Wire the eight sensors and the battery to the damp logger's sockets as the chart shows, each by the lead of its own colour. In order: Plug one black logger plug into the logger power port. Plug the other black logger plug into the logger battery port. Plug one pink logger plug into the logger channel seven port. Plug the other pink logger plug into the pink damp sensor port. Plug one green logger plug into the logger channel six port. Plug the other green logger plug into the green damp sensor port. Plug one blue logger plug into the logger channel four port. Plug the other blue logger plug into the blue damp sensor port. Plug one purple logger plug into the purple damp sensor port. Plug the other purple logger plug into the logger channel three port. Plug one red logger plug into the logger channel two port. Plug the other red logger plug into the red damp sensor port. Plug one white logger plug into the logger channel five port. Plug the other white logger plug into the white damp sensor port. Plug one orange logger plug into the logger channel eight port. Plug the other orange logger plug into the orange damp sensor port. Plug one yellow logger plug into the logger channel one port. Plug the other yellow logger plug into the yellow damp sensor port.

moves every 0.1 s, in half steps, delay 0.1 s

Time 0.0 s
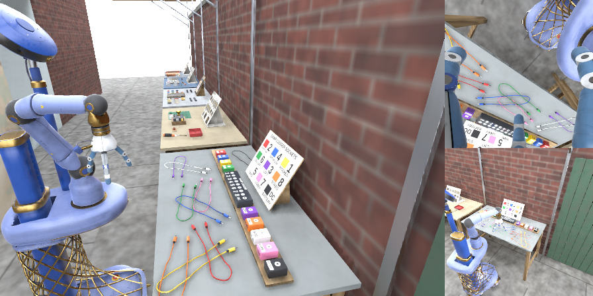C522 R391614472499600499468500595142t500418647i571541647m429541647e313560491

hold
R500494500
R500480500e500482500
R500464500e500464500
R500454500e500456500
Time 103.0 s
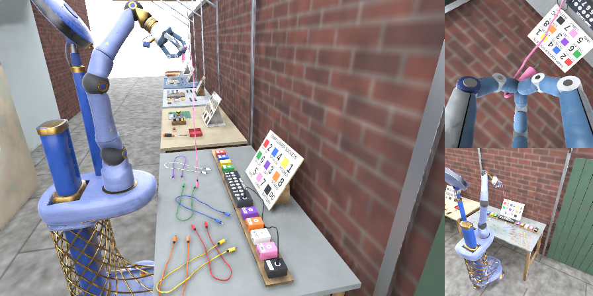C522 R461513533576563481494535593000t500492633i506503630m494507634e377539512

hold
hold
hold
hold
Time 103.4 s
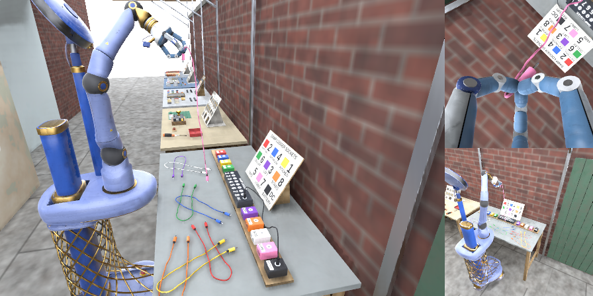C522 R461513533576563481494535593000t500492633i506503630m494507634e377539512

hold
hold
hold
hold
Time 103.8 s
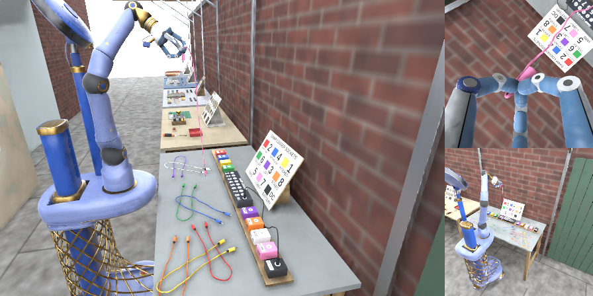C522 R461513533576563481494535593000t500492633i506503630m494507634e377539512

hold
hold
hold
hold
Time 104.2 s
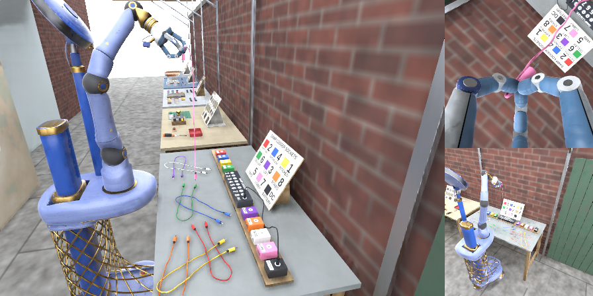C522 R461513533576563481494535593000t500492633i506503630m494507634e377539512

hold
hold
hold
hold
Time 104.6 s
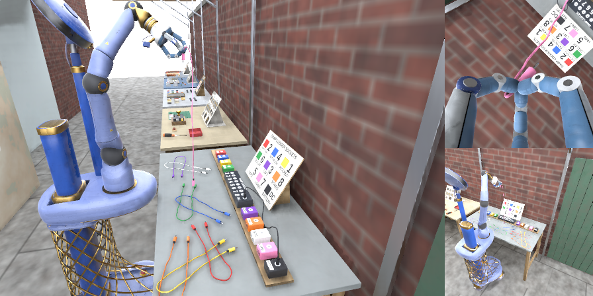C522 R461513533576563481494535593000t500492633i506503630m494507634e377539512

hold
hold
hold
hold
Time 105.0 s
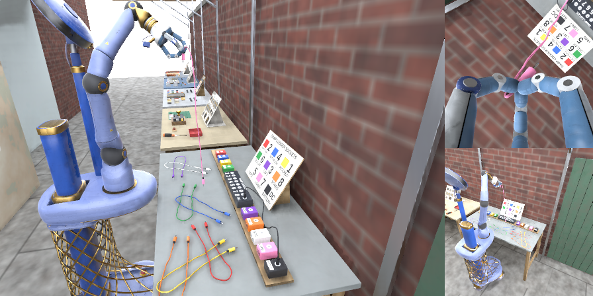C522 R461513533576563481494535593000t500492633i506503630m494507634e377539512

hold
hold
hold
hold
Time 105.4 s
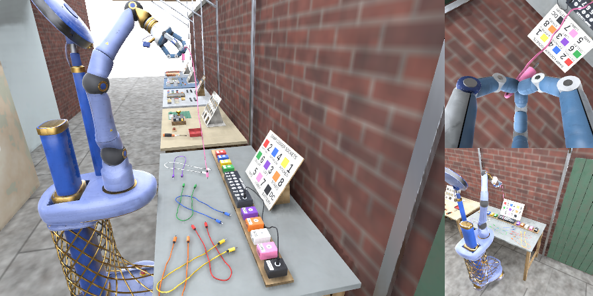C522 R461513533576563481494535593000t500492633i506503630m494507634e377539512

hold
hold
hold
hold
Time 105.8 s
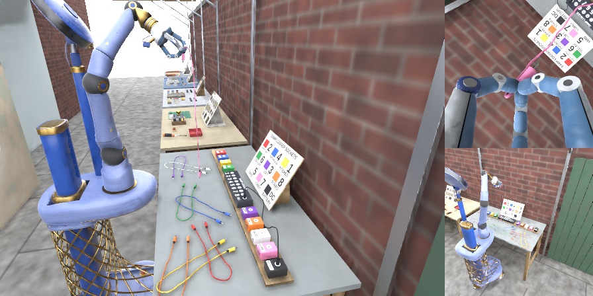C522 R461513533576563481494535593000t500492633i506503630m494507634e377539512

hold
hold
hold
hold
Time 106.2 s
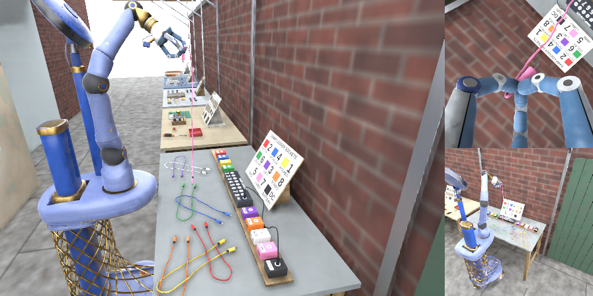C522 R461513533576563481494535593000t500492633i506503630m494507634e377539512

hold
hold
hold
hold
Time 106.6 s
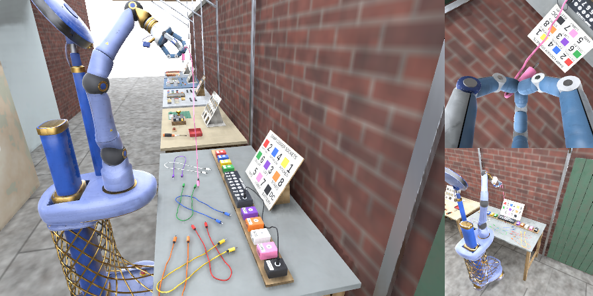C522 R461513533576563481494535593000t500492633i506503630m494507634e377539512

hold
hold
hold
hold
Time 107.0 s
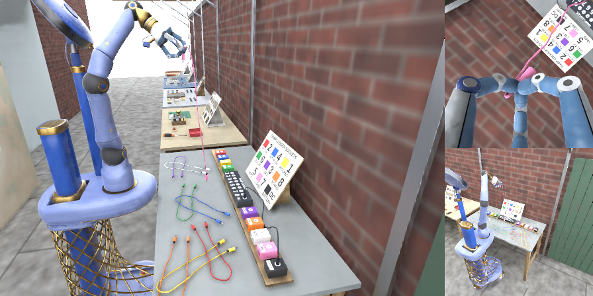C522 R461513533576563481494535593000t500492633i506503630m494507634e377539512

hold
hold
hold
hold
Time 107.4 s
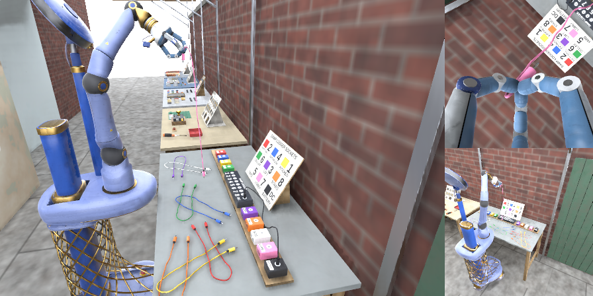C522 R461513533576563481494535593000t500492633i506503630m494507634e377539512

hold
hold
hold
hold
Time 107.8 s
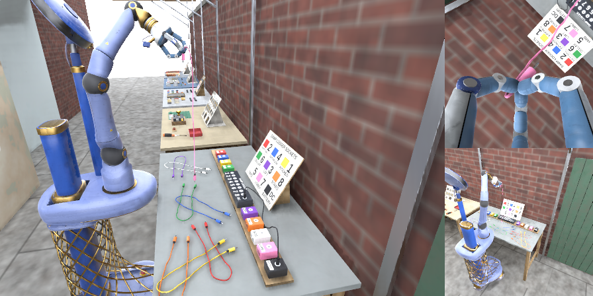C522 R461513533576563481494535593000t500492633i506503630m494507634e377539512

hold
hold
hold
hold
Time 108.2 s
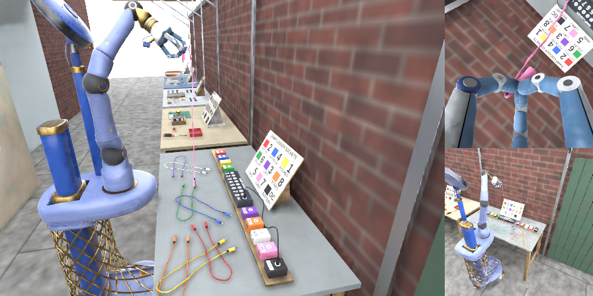C522 R461513533576563481494535593000t500492633i506503630m494507634e377539512

hold
hold
hold
hold
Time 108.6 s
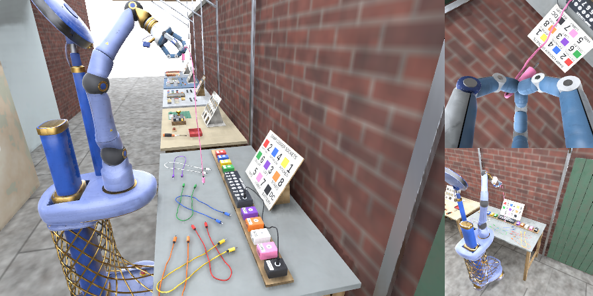C522 R461513533576563481494535593000t500492633i506503630m494507634e377539512

hold
hold
hold
hold
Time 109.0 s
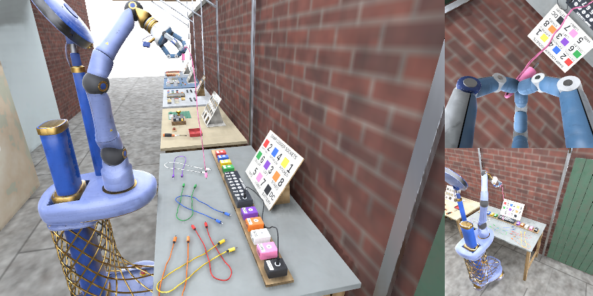C522 R461513533576563481494535593000t500492633i506503630m494507634e377539512

hold
hold
hold
hold
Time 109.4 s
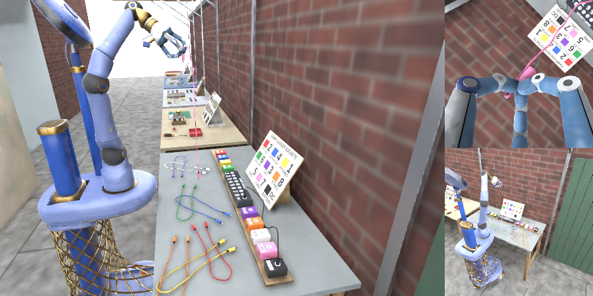C522 R461513533576563481494535593000t500492633i506503630m494507634e377539512

hold
hold
hold
hold
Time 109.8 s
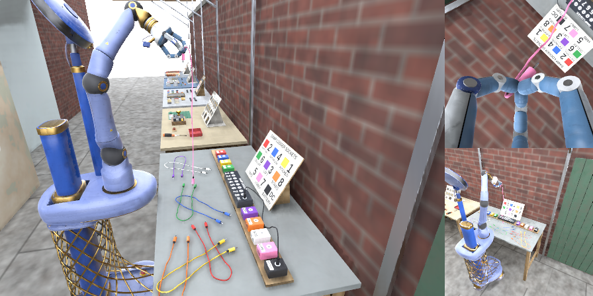C522 R461513533576563481494535593000t500492633i506503630m494507634e377539512

hold
hold
hold
hold
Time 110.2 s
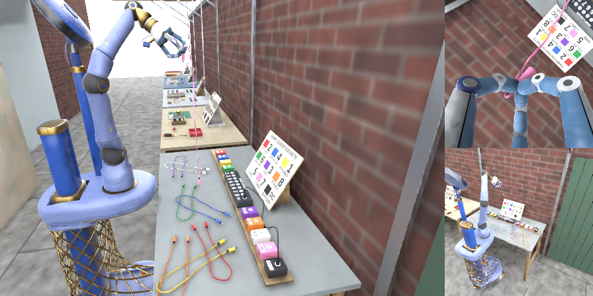C522 R461513533576563481494535593000t500492633i506503630m494507634e377539512

hold
hold
hold
hold
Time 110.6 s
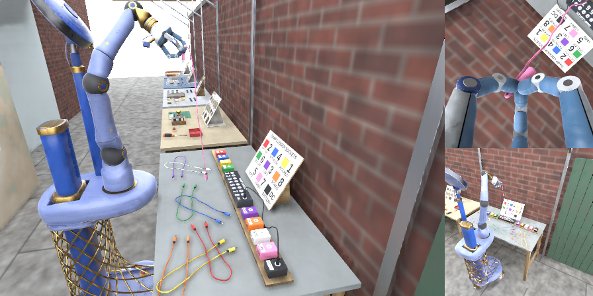C522 R461513533576563481494535593000t500492633i506503630m494507634e377539512

hold
hold
hold
hold
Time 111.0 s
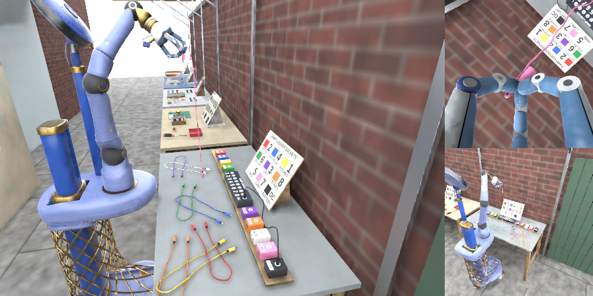C522 R461513533576563481494535593000t500492633i506503630m494507634e377539512

hold
hold
hold
hold
